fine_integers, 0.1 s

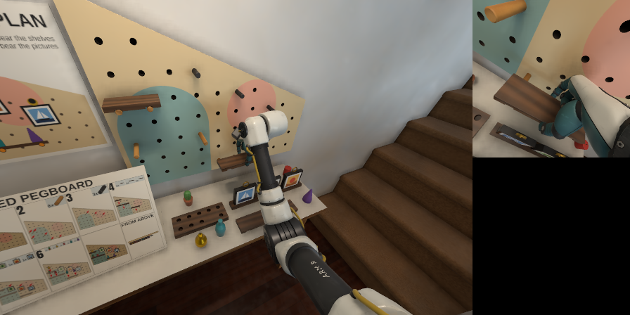R 616 -301 218, 2 5 -100, 100 2 2, 35, tips 15 12 124, 15 79 125, 6 45 63, -10 43 56, -22 42 51. Base. Head -24 31. Camera 136 -39 638, 71 -34 -61, -40 -91 5
61593,-30112,21769,-21848,-22272,-673,3465,1468,1244,12435,1487,7935,12539,611,4482,6264,-1014,4339,5581,-2174,4155,5113,0,0,0,-4160,5453

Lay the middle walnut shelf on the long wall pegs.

62665,-29750,21322,-21917,-22036,-1059,1957,1580,3636,12034,1714,5725,12114,612,4407,6322,-1028,4370,5555,-2134,4152,5116,-11,-6,3,-4187,5445
